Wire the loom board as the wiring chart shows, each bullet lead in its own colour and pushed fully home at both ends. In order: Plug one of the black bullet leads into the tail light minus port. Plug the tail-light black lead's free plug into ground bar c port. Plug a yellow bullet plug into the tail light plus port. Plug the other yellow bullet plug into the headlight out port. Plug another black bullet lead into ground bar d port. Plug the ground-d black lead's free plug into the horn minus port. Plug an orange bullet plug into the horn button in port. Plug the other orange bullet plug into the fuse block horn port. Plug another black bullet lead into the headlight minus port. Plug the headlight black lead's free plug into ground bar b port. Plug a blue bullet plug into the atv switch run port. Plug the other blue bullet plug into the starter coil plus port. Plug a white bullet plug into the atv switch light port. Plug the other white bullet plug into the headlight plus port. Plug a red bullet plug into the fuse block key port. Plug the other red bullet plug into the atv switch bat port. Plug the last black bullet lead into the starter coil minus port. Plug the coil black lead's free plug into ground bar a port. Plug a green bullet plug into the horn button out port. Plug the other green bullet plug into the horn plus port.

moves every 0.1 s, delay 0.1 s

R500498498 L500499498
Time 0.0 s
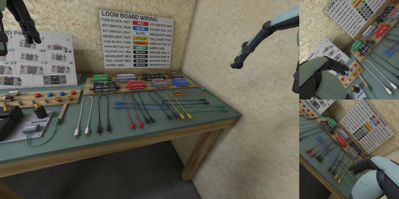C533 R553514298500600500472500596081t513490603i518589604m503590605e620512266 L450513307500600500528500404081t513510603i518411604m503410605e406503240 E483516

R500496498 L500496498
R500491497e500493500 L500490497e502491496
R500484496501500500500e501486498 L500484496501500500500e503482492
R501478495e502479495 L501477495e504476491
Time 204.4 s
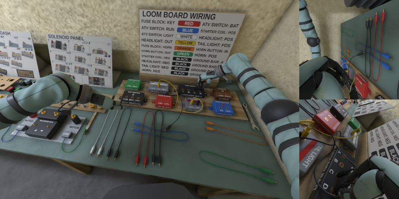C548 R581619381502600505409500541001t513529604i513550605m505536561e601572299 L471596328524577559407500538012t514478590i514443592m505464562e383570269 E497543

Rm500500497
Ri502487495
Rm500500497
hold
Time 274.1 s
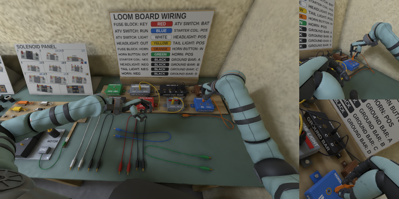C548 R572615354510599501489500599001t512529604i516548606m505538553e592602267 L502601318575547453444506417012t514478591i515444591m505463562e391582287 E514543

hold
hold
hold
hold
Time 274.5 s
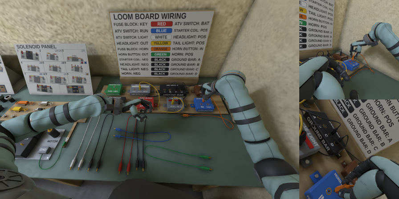C548 R572615354510599501489500599001t512529604i516548606m505538553e592602267 L502601318575547453444506417012t514478591i515444591m505463562e391582287 E514543

hold
hold
hold
R499503498
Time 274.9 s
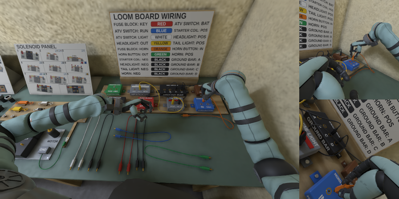C548 R572615354510599501489500599001t512529604i516548606m505538553e592602267 L502601318575547453444506417012t514478591i515444591m505463562e391582287 E514543

R497507498
R498507498
R500504498
R501503499
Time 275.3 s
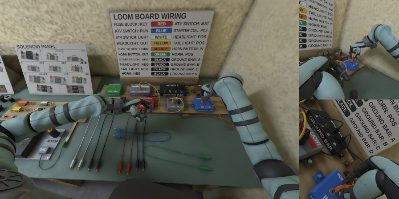C548 R571617354510599501489500599001t512529604i516548606m505538553e592603267 L502601318575547453444506417012t514478591i515444591m505463562e391582287 E514543

R500504499
R500504499
R501504499
hold
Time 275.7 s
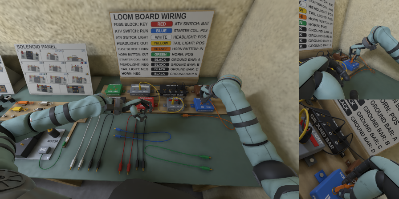C548 R571619354510599501489500599001t512530604i516548606m505538553e592604266 L503601318575547453444506417012t514478591i515444591m505463562e391582287 E514543

hold
R501502499
hold
Rt503514495i501484493
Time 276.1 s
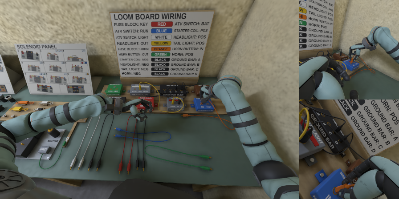C548 R571619354510599501489500599001t511530604i516548606m505538553e592604266 L503601318575547453444506417012t514478591i515444591m505463562e391582287 E514543

R502504499t503517494i501481492
R502506499
R502505499
hold
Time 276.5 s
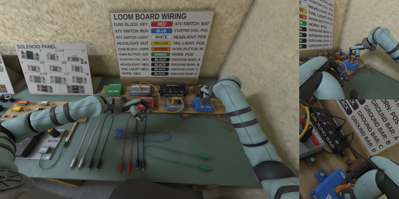C548 R571620354510599501489500599000t510530604i516547606m505538553e592604266 L503601318575547453444506417012t514478591i515444591m505463562e391582287 E514543

hold
R502501499t504515494i500483492
R501499499t504507498i499491496m500499504
R501498499t503498500i497502499m500500506
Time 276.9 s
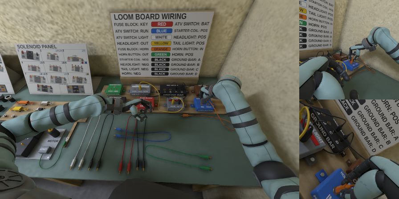C548 R572620354510599501489500599000t510530604i517547606m505538553e592604266 L503601318575547453444506417012t514478591i515444591m505463562e391582287 E514543

Rt503495501i495507500m500499508
R502498498500500503500t504495501i498507500m500499508
R503498498500500505500t502496500i498505499m500500507
R503499499t501499500i498503499
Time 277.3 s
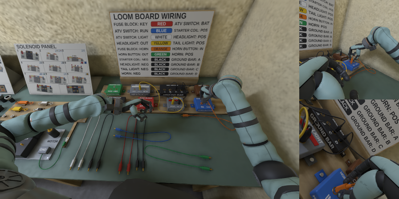C548 R572620354508600501489500599006t512526605i514553606m505536559e592604266 L503601318575547453444506417012t514478591i515444591m505463562e391582287 E514543

Ri498502500m500501505
Ri498500500m500501505
Ri499499500
Ri500498500
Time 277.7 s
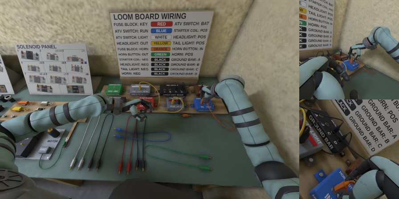C548 R572619354506600501489500599009t513525605i512556605m505536563e592604266 L503601318575547453444506417012t514478591i515444591m505463562e391582287 E514543

Ri500498500
Ri500498500
Rm499501501
Ri500498500
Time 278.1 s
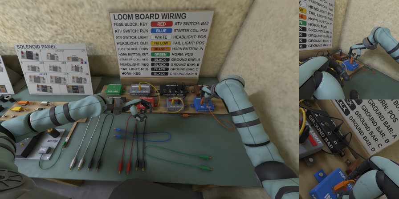C548 R572620354506600501489500599008t513525605i512555605m506536565e592604266 L503601318575547453444506417012t514478591i515444591m505463562e391582287 E514543

Rt499502500i500499500m499501499
R499499500499495501500t499505500m500500498
R499499500499488501500
R499499501500484500500t500505500
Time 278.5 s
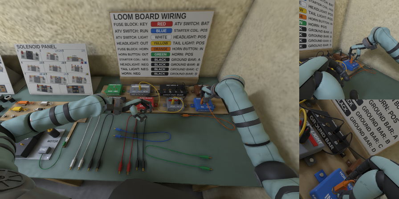C548 R572620354505600501486500599006t513527605i513554606m505537563e593603266 L502601318575547453444506417012t514478591i515444591m505463562e391582287 E514543

R498499501501484500500t500505500
R498500500500490500500
R499500500500496500500t501505499i501495499
Rt501509497i501490498m500500498
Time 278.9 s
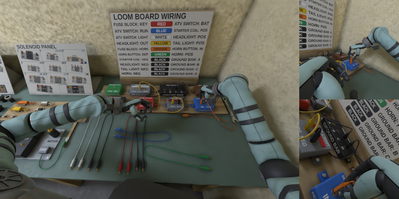C548 R571620355505600502466500594002t512530605i513554605m505536562e595601267 L502601318575547453444506417012t514478591i515444591m505463562e391582287 E514543

Rt502514495i502486496m500500497 L500499500
hold
Ri502488496m500500497
R500499499
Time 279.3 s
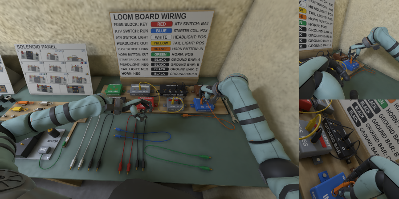C548 R571620355505600502465500594000t512531605i513550605m505536559e595601267 L503601318575547453444506417012t514478591i515444591m505463562e391582287 E514543

Rt502514495m500500497
hold
hold
R502504497m500500498
R504508495t503522491i504481492
